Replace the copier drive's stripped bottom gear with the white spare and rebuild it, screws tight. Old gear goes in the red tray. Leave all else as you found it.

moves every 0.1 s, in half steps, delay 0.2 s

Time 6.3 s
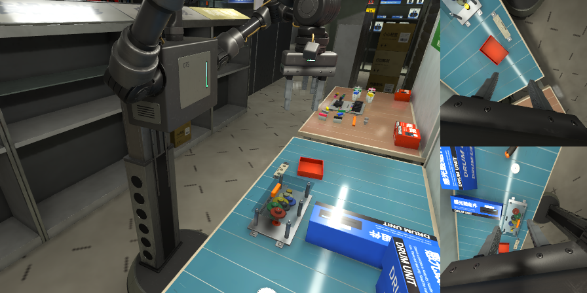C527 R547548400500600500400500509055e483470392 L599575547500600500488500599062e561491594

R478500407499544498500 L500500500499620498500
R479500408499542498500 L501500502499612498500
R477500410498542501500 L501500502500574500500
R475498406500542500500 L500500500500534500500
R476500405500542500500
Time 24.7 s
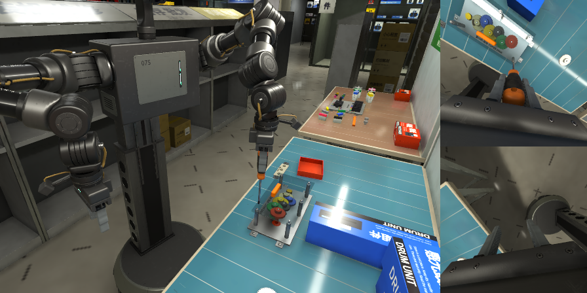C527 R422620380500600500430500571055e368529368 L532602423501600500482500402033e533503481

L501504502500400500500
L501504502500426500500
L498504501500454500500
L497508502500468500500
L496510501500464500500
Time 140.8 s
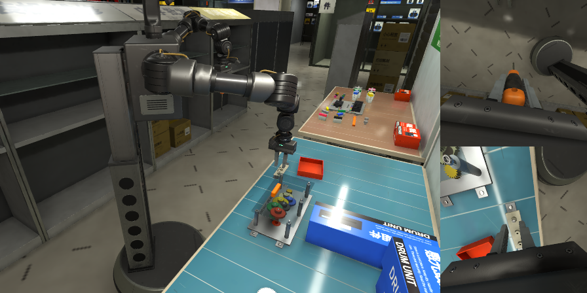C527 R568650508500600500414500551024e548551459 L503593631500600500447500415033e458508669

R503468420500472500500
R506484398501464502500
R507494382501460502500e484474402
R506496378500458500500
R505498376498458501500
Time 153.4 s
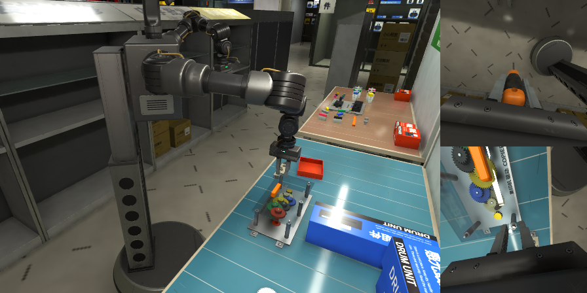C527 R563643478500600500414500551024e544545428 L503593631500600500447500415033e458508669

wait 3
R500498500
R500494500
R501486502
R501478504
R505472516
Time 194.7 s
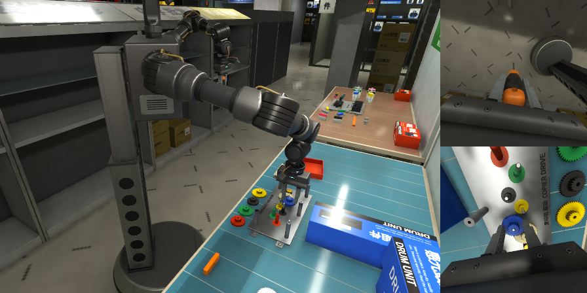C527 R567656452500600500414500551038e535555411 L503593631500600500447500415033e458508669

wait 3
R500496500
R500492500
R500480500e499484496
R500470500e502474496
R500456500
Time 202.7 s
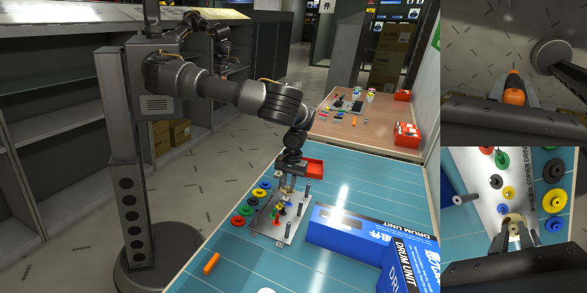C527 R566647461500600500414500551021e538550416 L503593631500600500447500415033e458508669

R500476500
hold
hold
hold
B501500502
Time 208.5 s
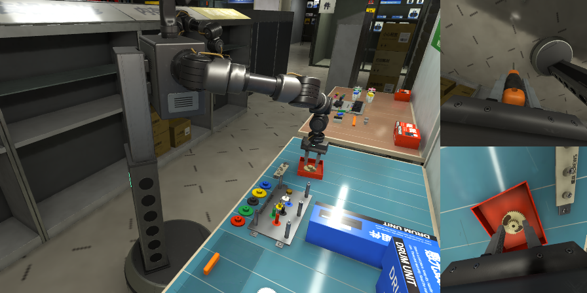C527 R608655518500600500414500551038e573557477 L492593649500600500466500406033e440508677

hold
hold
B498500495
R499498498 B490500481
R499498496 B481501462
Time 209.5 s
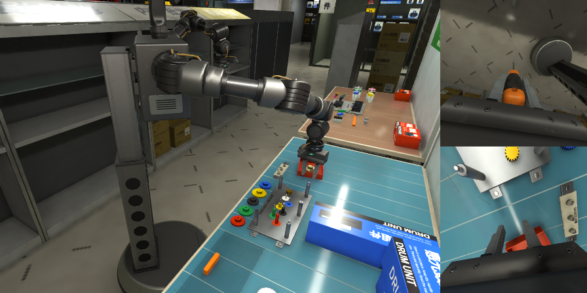C527 R594652486500600500424500565038e556555454 L501592634500600501451500413033e454508672

R504500509 L502504509
R505502506
hold
hold
hold
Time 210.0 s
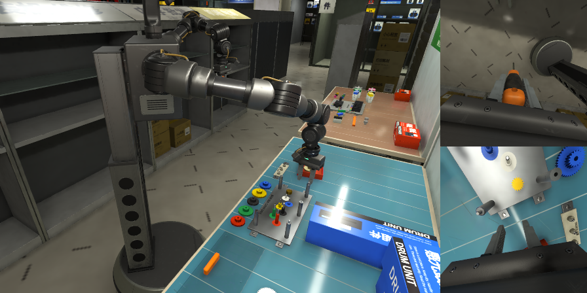C527 R589652480500600500426500568038e546555445 L502593632500600500447500415033e457508669

hold
hold
hold
hold
hold
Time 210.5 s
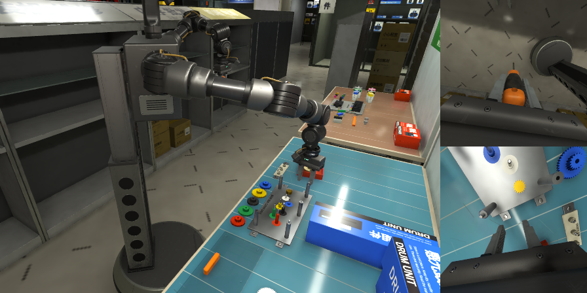C527 R589652478500600500427500568038e546555444 L503593631500600500447500415033e458508669

R499492498
R500480500
R500462500
R500446500
R498432494
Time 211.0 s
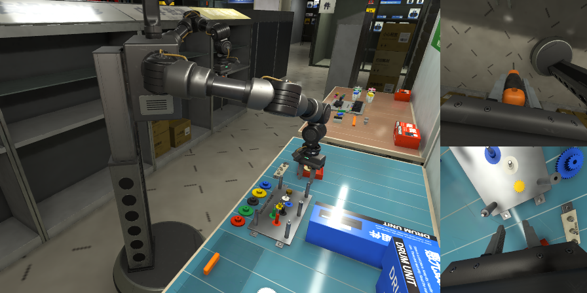C527 R589650478500600500427500568038e546554444 L503593631500600500447500415033e458508669

R493426488e500444473
R483438468500498500500e492446453
R474456445e485458434
R462476419500496500500e474472409
R454488399501494502500
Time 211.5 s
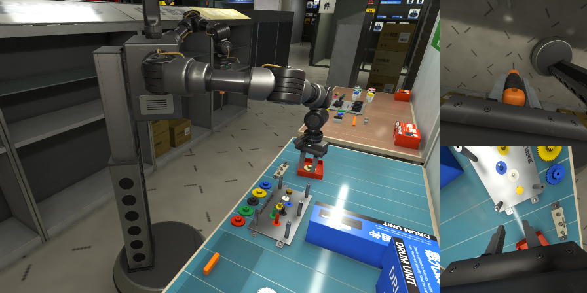C527 R587635475501600500426500568038e546543438 L503593631500600500447500415033e458508669

R447498390501494502500
R448500387500494500500
R445502386498494501500
R446500388498494501500
R447498390500494500500
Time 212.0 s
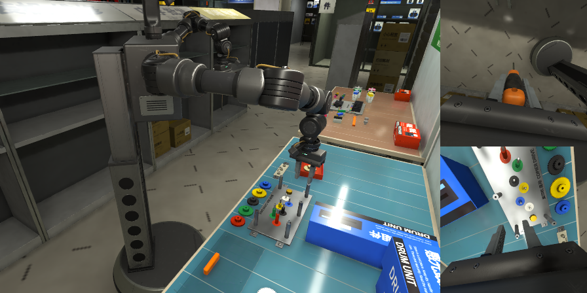C527 R577633453501600500424500565038e537539413 L503593631500600500447500415033e458508669

R447500390500494500500
R446500388
R448500387498494501500
R447500390500494500500
R447500390500494500500e416500435
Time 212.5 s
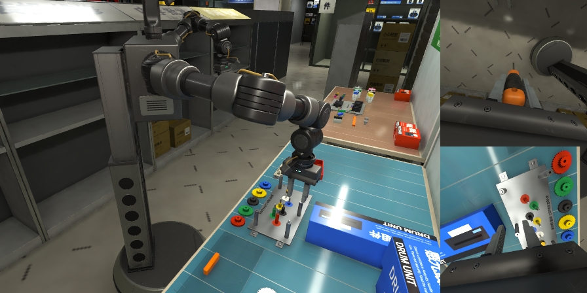C527 R562633423500600500421500561038e520539391 L503593631500600500447500415033e458509669

R446500388500494500500e416498445
R448500387498494501500
R448500387498494501500
R446500388
R447500390500494500500
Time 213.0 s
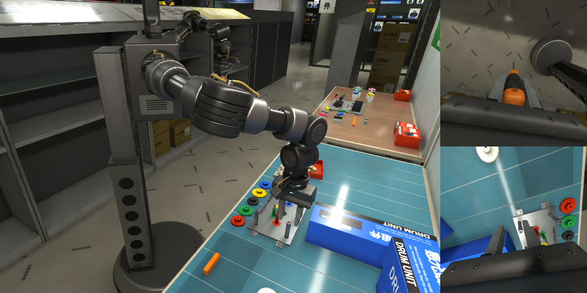C527 R551633399501600500418500557038e500539375 L503593631500600500447500415033e458508669

R447500390500494500500
R450506393500494500500
R454514402500496500500
R464536422498496501500
R472558443
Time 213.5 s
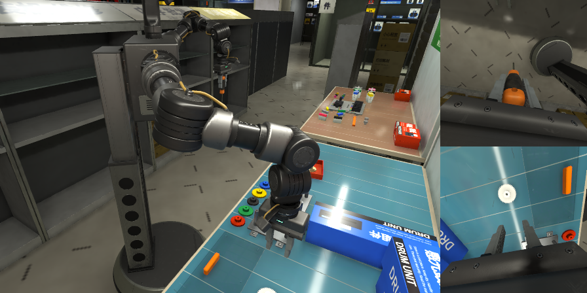C527 R538633372500600501415500553038e482542367 L503593631500600500447500415033e458508669

R484578469
R494584485
R498572494
R496552495
R498528497
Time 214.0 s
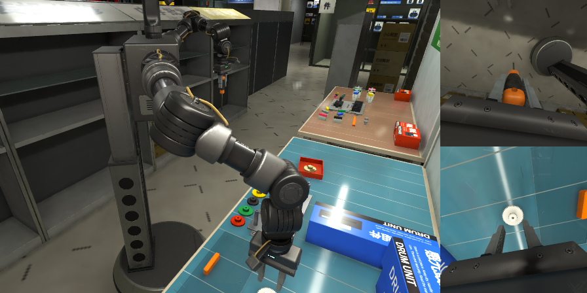C527 R532649359499600500414499551038e482545367 L503593631500600500447500415033e458508669

R499512498
hold
hold
hold
R500504500
R500510500
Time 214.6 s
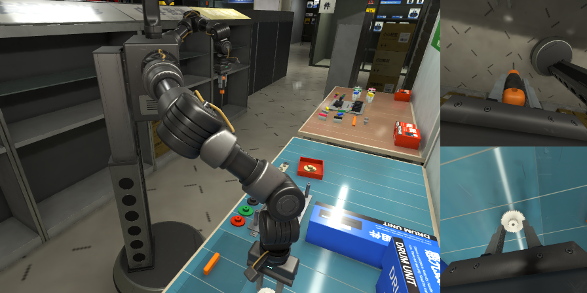C527 R532655358500600500414500551038e485546368 L503593631500600500447500415033e458508669

R500518500
R500524500
R501524502
R501516502
R500508500
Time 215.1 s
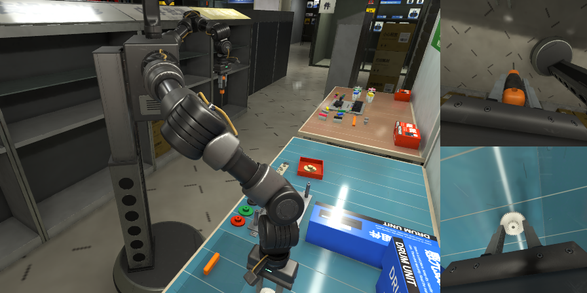C527 R532658358500600500414500551038e487547369 L503593631500600500447500415033e458508669

hold
hold
hold
R500500500500500500462
hold
hold
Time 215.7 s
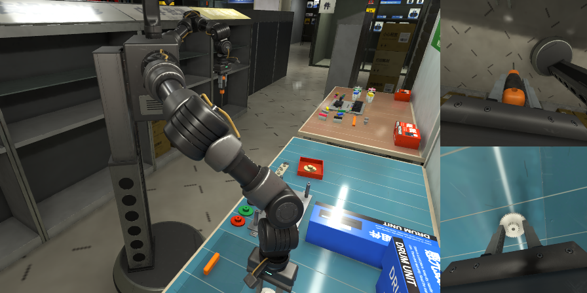C527 R532660358500600500414500551038e488548370 L503593631500600500447500415033e458508669

hold
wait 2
R500496500
R498490501
R498478501
R500460500
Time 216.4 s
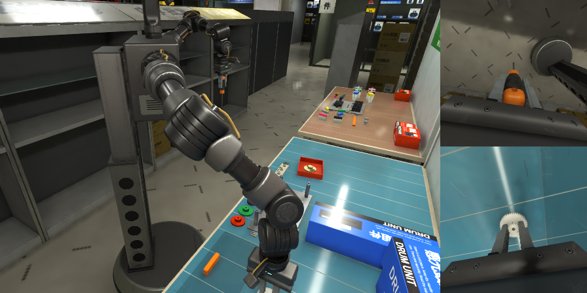C527 R532660358500600500414500551021e488548370 L503593631500600500447500415033e458508669

R500440500
R500424500
R500422507
R505426516
R514442539
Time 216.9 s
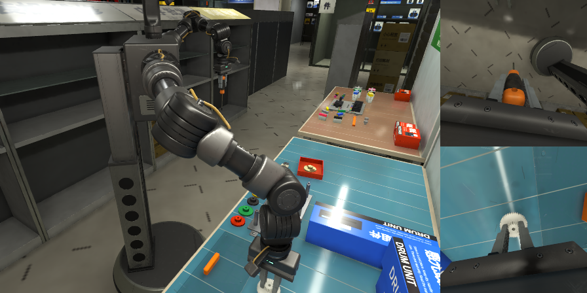C527 R532651358500600500414500551021e482545367 L503593631500600500447500415033e458508669

R523464568
R532482593
R536494608
R539498618
R539500618
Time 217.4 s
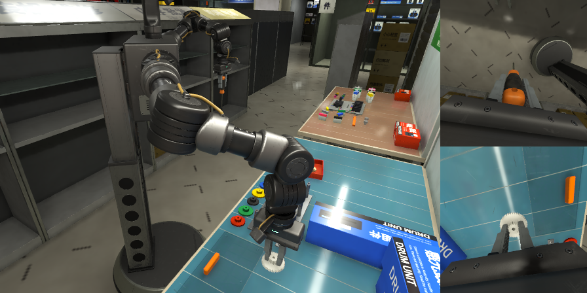C527 R536637370500600499414500551021e481543367 L503593631500600500447500415033e458508669

R539500618
R539500618502500499500
R539500618
R538500617
R538500617e586496555
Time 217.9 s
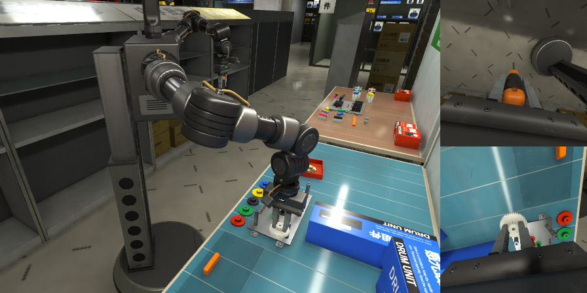C527 R544637395500600499414500551021e496543373 L503593631500600500447500415033e458508669

R539498618
R539498618
R538498617
R538500617
R539500618
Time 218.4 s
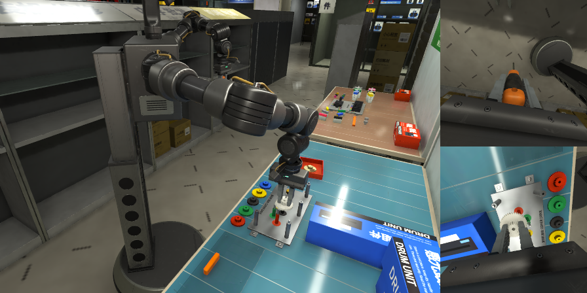C527 R554637427500600500414500551021e517543387 L503593631500600500447500415033e458508669

R537506612
R534516602
R527534580
R517554552
R508562524e513530530
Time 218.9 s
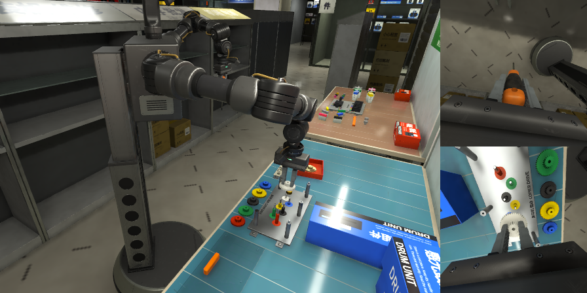C527 R564638454500600500414500551021e534545408 L503593631500600500447500415033e458508669

R502556506
R500538500
R500520500
hold
R500500500
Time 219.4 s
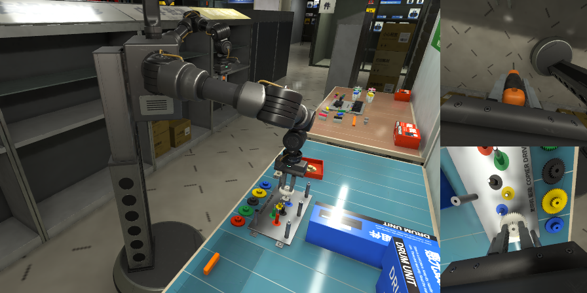C527 R566650461500600500414500551021e538552416 L503593631500600500447500415033e458508669

hold
hold
hold
R500502500
R499504498
R499508498
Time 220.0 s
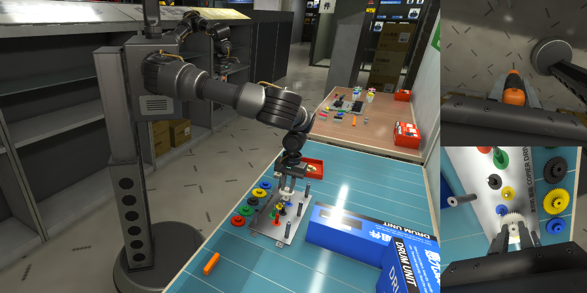C527 R566651461500600500414500551021e538553416 L503593631500600500447500415033e458508669

R500510497
R500510500
R500508500
R500504500
hold
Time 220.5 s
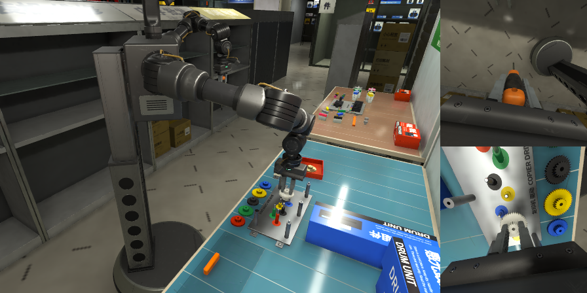C527 R566653461500600500414500551021e538554417 L503593631500600500447500415033e458508669

hold
R500504500
R500510500
R500516500
R500520500
R499516498
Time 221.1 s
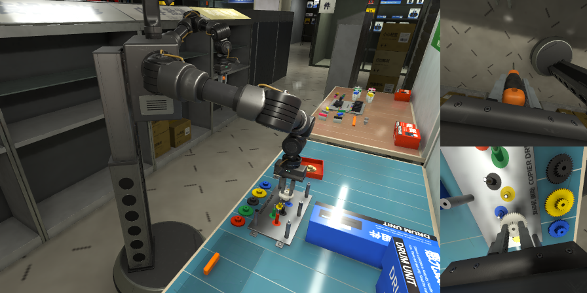C527 R566654461500600500414500551021e538555417 L503593631500600500447500415033e458508669

R499510498500500500517
R500504500
hold
hold
hold
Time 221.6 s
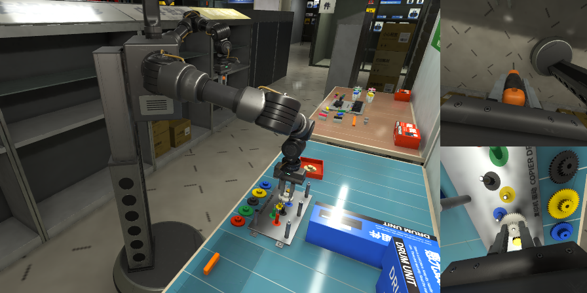C527 R566658461500600500414500551023e538557418 L503593631500600500447500415033e458508669

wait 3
R499490498
R500476500
R500454500
R498438501
R491434512
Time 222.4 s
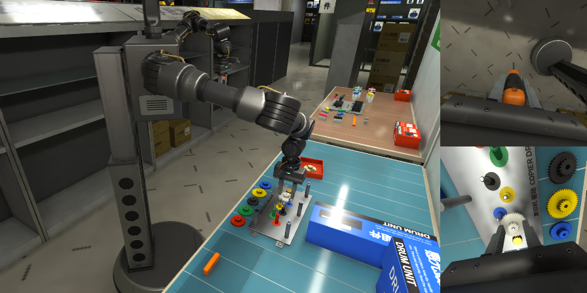C527 R566657461500600500414500551038e538556417 L503593631500600500447500415033e458508669

R480440530
R462458556
R450478577
R441498592
R440512587e526504568
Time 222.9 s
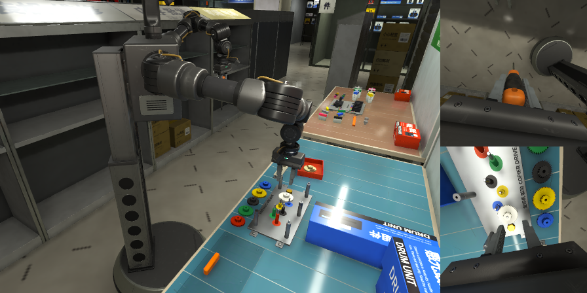C527 R562642466500600500414500551038e539548417 L503593631500600500447500415033e458508669

R452534569e521508562
R468552544e513520548
R482560519e504534529
R491552504
R498532497
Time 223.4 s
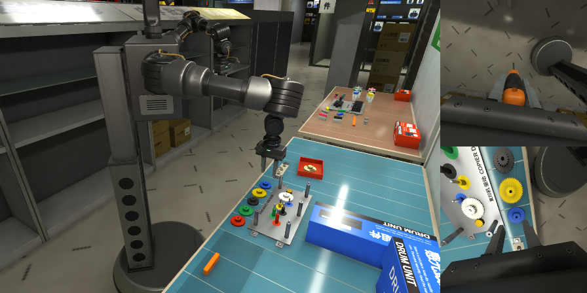C527 R551647484500600499414500551038e544551431 L503593631500600500447500415033e458508669

R498516497
R499504498
hold
hold
hold
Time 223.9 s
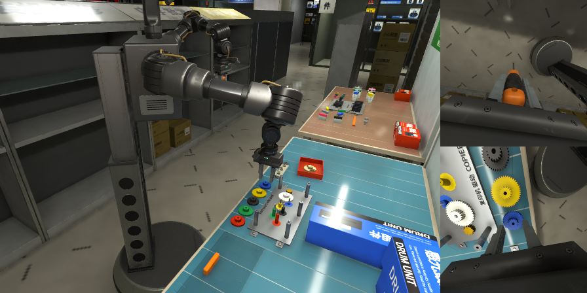C527 R549655485500600500414500551038e544556432 L503593631500600500447500415033e458508669

R500504497
R500510497
R499520498
R499526498
R500524500
R502516499
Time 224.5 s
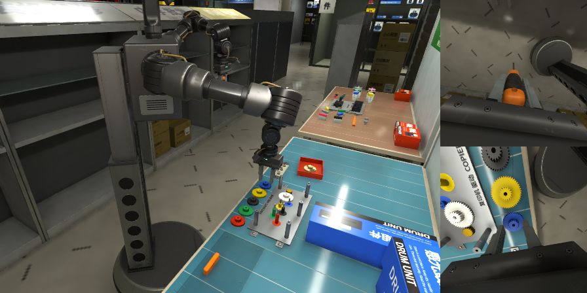C527 R549656484500600500414500551038e543557432 L503593631500600500447500415033e458508669

R500508500
hold
hold
R500500500500500500462
hold
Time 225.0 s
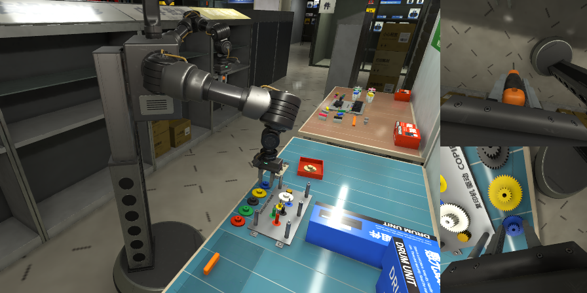C527 R549660484500600500414500551038e543560433 L503593631500600500447500415033e458508669

hold
hold
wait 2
R500498500
R500492500
R500482500
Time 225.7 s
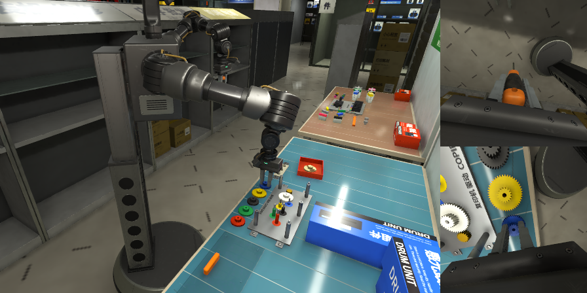C527 R549660484500600500414500551021e543560433 L503593631500600500447500415033e458508669

R500460500
R500440500
R500424500
R501420494
R510432477
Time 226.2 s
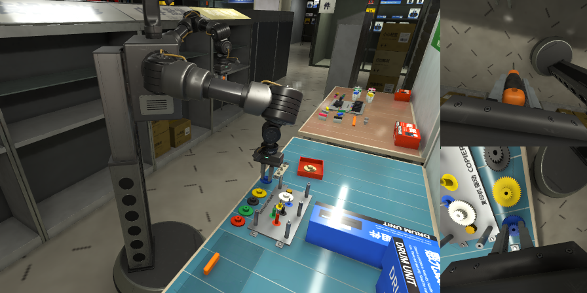C527 R550653484500600500414500551021e543555432 L503593631500600500447500415033e458508669

R524450455
R540474427
R554488405e472478429
R558498391e469486428
R558504394e468490437
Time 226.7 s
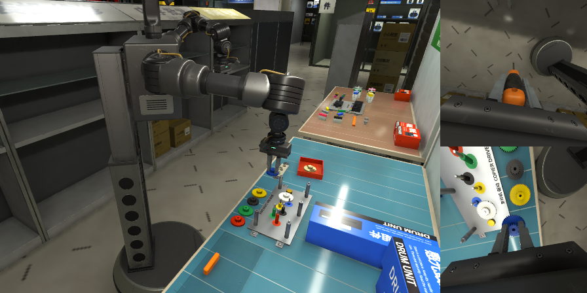C527 R555639475500600500414500551021e542545423 L503593631500600500447500415033e458508669

R548520411e478506457
R535538434e486518475
R520550463e494526492
R509546486
R502530499
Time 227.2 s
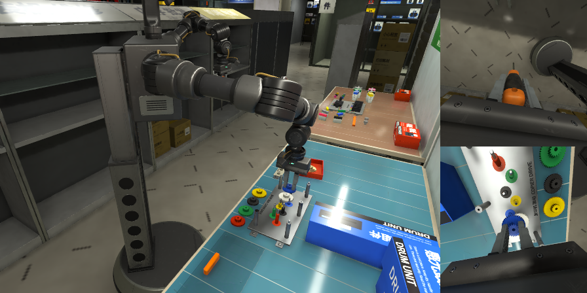C527 R566642454499600500414500551021e536545410 L503593631500600500447500415033e458509669

R498518501
hold
hold
hold
R499502498
R499504498
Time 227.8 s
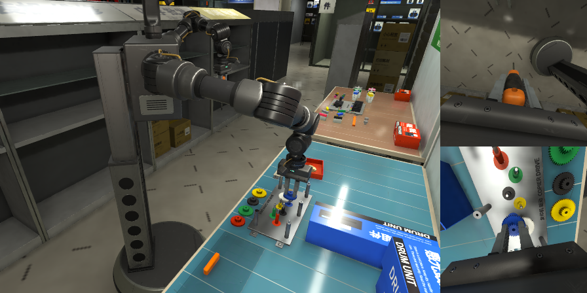C527 R567649452500600500414500551021e536549411 L503593631500600500447500415033e458508669

R500508497
R500510497
R499510498
R500508500
hold
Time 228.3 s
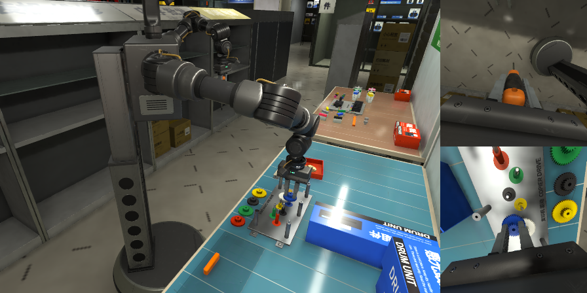C527 R567651452500600500414500551021e535549411 L503593631500600500447500415033e458508669

hold
hold
R498504501
R500510500
R500518500
R500520500
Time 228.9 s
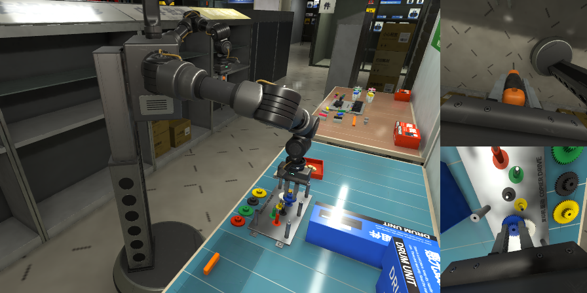C527 R567652452500600500414500551021e536550411 L503593631500600500447500415033e458508669

R500516500
R500510500502500499517
hold
hold
hold
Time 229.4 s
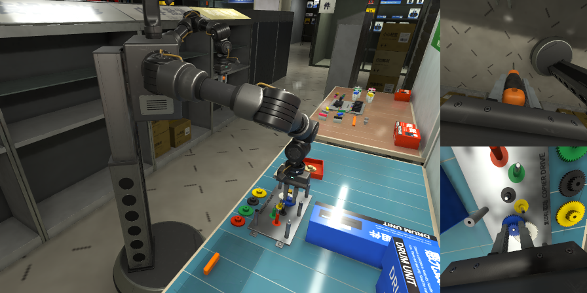C527 R567656452500600500414500551029e536553412 L503593631500600500447500415033e458508669

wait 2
R497488500
R494476502
R478466517
R456468535
R431478554
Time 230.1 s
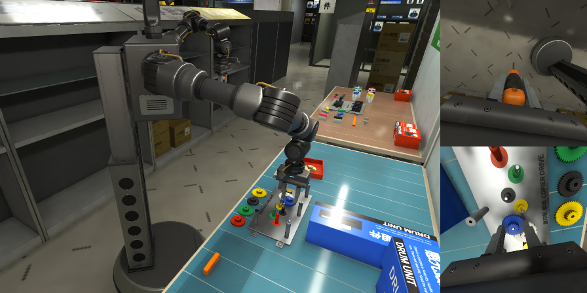C527 R566654452500600500414500551038e535552411 L503593631500600500447500415033e458508669

R415492566
R407504570
R414512565e518516541
R435520544
R462526523
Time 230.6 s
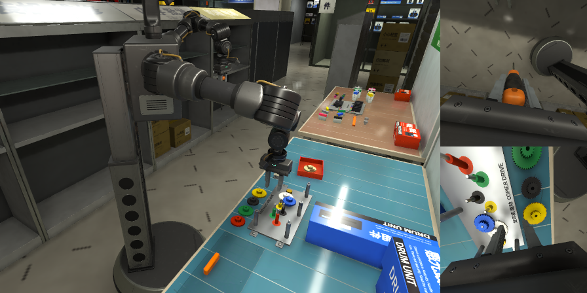C527 R550650465501600500414500551038e536551413 L503593631500600500447500415033e458508669

R482522506
R493514498
hold
R499502498
hold
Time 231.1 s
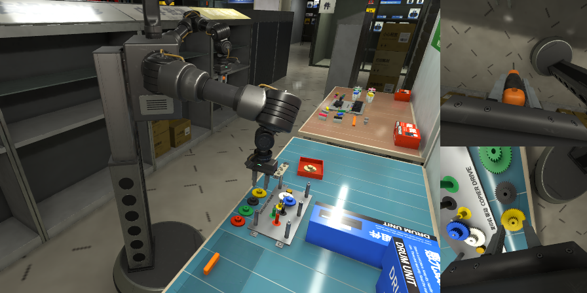C527 R541654471500600500414500551038e538555418 L503593631500600500447500415033e458508669

hold
hold
R502504499
R500510500
R500520500
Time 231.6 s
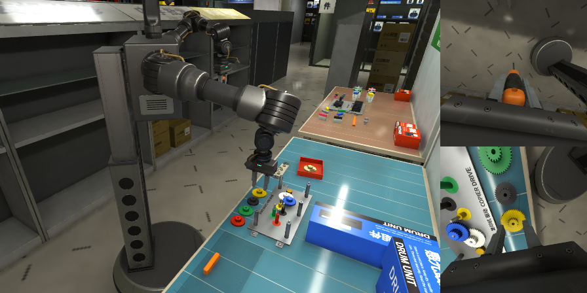C527 R541655471500600500414500551038e538555418 L503593631500600500447500415033e458508669

R498526501
R500524500
R500518500
hold
hold
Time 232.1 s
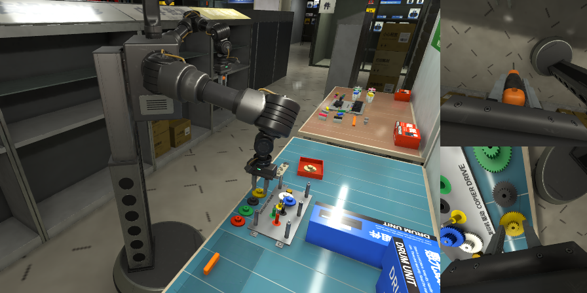C527 R541659471500600500414500551038e538558418 L503593631500600500447500415033e458508669

hold
R500500500500500500462
hold
hold
hold
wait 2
